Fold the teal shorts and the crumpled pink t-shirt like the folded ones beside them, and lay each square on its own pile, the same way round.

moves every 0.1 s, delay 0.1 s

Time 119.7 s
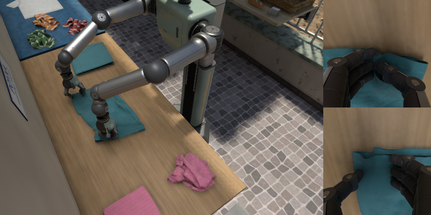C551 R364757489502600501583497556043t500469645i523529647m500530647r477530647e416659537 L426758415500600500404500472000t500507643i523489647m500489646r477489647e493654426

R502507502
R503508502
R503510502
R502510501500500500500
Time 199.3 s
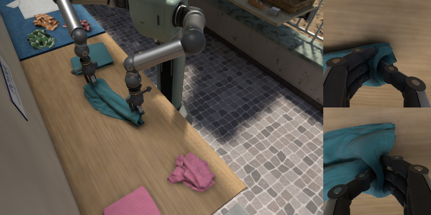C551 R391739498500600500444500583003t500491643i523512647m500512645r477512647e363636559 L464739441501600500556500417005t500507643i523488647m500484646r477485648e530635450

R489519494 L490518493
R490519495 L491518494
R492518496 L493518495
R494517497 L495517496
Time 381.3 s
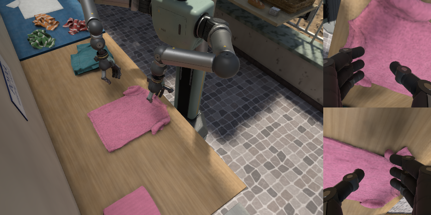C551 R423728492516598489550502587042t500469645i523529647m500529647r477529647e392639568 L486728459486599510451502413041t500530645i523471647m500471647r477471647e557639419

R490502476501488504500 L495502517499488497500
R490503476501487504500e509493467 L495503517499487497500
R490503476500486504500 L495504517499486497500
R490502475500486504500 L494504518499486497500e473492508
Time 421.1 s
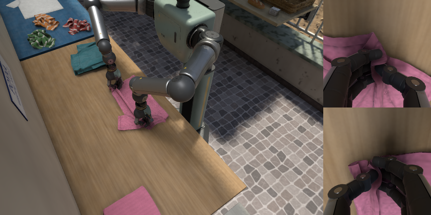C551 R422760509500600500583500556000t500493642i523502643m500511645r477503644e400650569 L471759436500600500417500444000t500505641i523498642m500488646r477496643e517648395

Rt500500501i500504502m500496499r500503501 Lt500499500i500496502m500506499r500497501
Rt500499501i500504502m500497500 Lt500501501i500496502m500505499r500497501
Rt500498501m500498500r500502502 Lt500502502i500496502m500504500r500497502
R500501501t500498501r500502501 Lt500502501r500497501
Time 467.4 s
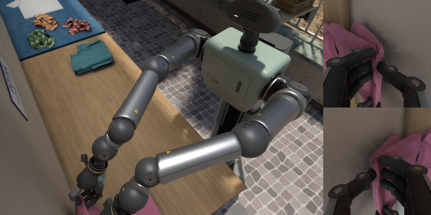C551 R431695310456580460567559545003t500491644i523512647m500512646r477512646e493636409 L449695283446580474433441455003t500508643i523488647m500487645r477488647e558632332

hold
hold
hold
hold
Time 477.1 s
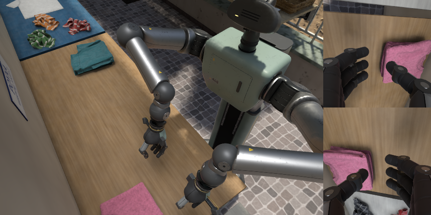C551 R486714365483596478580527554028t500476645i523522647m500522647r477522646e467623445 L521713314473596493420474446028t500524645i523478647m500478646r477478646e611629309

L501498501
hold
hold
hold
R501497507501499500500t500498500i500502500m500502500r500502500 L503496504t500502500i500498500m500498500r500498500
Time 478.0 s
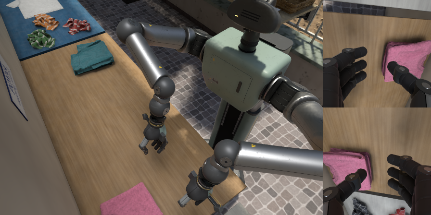C551 R487711370484596479579525555039t500471645i523528647m500528647r477528646e468617450 L523711317474596492420474445039t500529645i523472647m500472646r477472646e613627309

R502489523502499501500t500488500i500511500m500512500r500512500e500490515 L512489513500498498500t500513500i500488500m500488500r500488500
R502488525502499500500t500487500i500512500m500512500r500512500 L513487514499498498500t500513500i500488500m500488500r500488500
R502487526502499500500t500487500i500512500m500512500r500512500 L513487515499498498500t500513500i500488500m500488500r500488500
R502487528503499500500t500487500i500512500m500512500r500511500e504483520 L514486515500498498500t500513500i500488500m500488500r500488500e504486505
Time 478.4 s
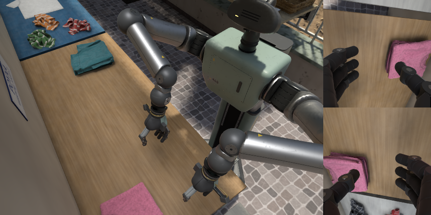C551 R487706380483597481579524557066t500458645i523541647m500541647r477542647e467613458 L529706322477597491422476443067t500543645i523458647m500458646r477458647e615624310

R503486528t500487500i500512500m500512500r500511500e507480520 L515486515500498498500t500512500i500488500m500488500r500489500e505481508
R504486527502499501500t500487500i500512500m500512500r500512500e504486521 L515486516499498499500t500512500i500488500m500488500r500489500e505483508
R503487527503498500500t500487500i500512500m500512500r500512500e501493520 L515487516500498498500t500513500i500489500m500489500r500489500e505484508
R502488525t500486500i500511500m500512500r500512500 L513487514500498498500t500514500i500489500m500489500r500488500e504483509
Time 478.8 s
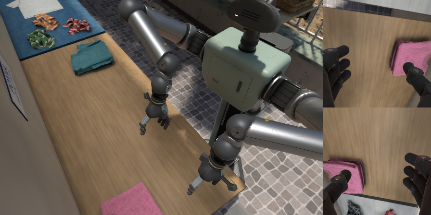C551 R488701390483597484578524559091t500445645i523554647m500554647r477554647e469607465 L534701328479597489423477441091t500555646i523445647m500445647r477446647e618618313

R502488523502499500500t500488499i500511499m500511499r500511499 L511488513t500512500i500489500m500489500r500488500e504486508
R502490521502499501500t500488499i500511499m500511499r500510500e506490517 L511490512500499499500t500512499i500489499m500490500r500488499
R502490519502499501500t500494500i500509499m500509499r500508500e510486516 L511491510500498498500t500506500i500491499m500492500r500491499
R503491516t500494500i500506500r500506500e507490514 L510492509t500506499m500495500r500495500
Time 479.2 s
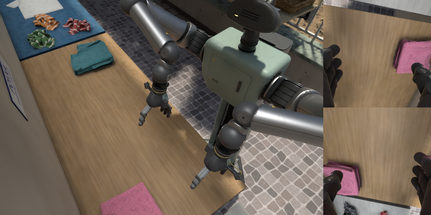C551 R488696400483598486576522561120t500431645i523568647m500568647r477568646e470604474 L539696333481598489424478439120t500569646i523431647m500431647r477431647e621612316

R502493513t500496500m500502500e503495510 L507493507e502491505
R500497508501500500500r500501500 L504496504m500499500
R500499503
Lt500501500
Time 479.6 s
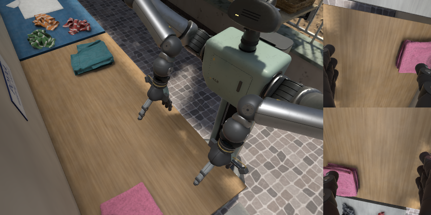C551 R489693406482598488576521562126t500424645i523574647m500574646r477574646e472601479 L542693336482598489424479438126t500575645i523426646m500426647r477425647e622609318

hold
hold
L501499502
L501499503
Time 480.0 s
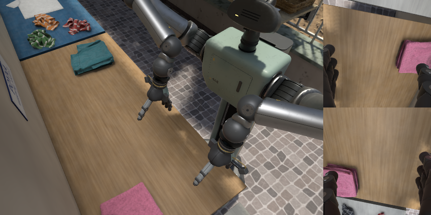C551 R489693406482598488576521562126t500424645i523574647m500574646r477574646e473601479 L542694336482598489424479438126t500576645i523426646m500426646r477426647e622609318

hold
hold
hold
L501499501
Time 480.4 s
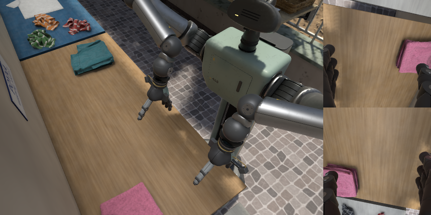C551 R489693406482598488576521562126t500424645i523574647m500574646r477574646e473601479 L542694336482598489424479438126t500576645i523426646m500426646r477426647e622609318

hold
hold
hold
hold
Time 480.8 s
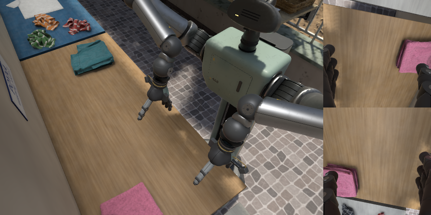C551 R489693406482598488576521562126t500424645i523574647m500574646r477574646e473601479 L542693336482598489424479438126t500576645i523426646m500426646r477426647e622609318

hold
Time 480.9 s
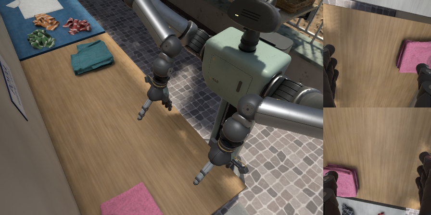C551 R489693406482598488576521562126t500424645i523574647m500574646r477574646e473601479 L542693336482598489424479438126t500576645i523426646m500426646r477426647e622609318

hold
hold
hold
hold
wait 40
done
